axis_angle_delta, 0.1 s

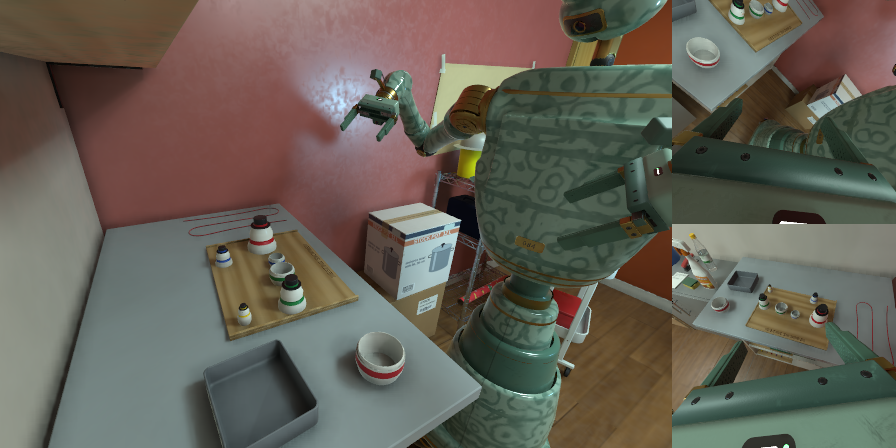R 266 -451 347, 80 10 -59, 23 -96 14, 110. L 353 85 285, -3 -76 -65, -91 -24 33, 110. Base. Camera 909 158 449, -62 -67 -41, -75 66 3

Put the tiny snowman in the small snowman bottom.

right position: 0.0 0.0 0.0
left position: 0.0 0.0 0.0
base: 2.5 0.1 -1.6
